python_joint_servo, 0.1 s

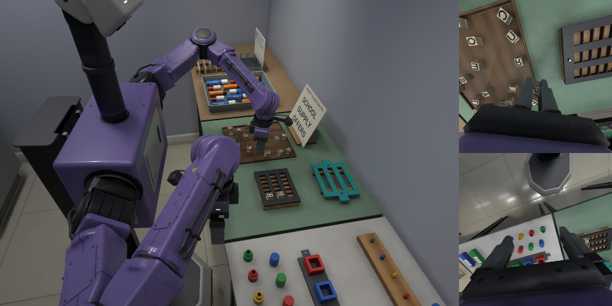R joints 146 67 63 142 86 111 -146, 298 -198 236, 0 0 -100, 0 100 0, 94. L joints 114 54 58 114 -57 -87 -115, 459 218 79, 0 0 -100, -26 -96 0, 17. Torso joints 753. Base. Camera 307 -588 819, 3 73 -69, 100 -3 1
right.servo_j([2.546, 1.173, 1.103, 2.470, 1.507, 1.933, -2.555])
right.gripper.move(0.094)
left.servo_j([1.990, 0.936, 1.006, 1.992, -0.993, -1.512, -2.001])
left.gripper.move(0.017)
torso.move(0.753)
base.move(0.000, 0.000, 0.000)

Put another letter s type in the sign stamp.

right.servo_j([2.545, 1.175, 1.102, 2.471, 1.506, 1.933, -2.555])
left.servo_j([2.024, 0.726, 0.970, 1.874, -0.913, -1.431, -1.491])
left.gripper.move(0.011)
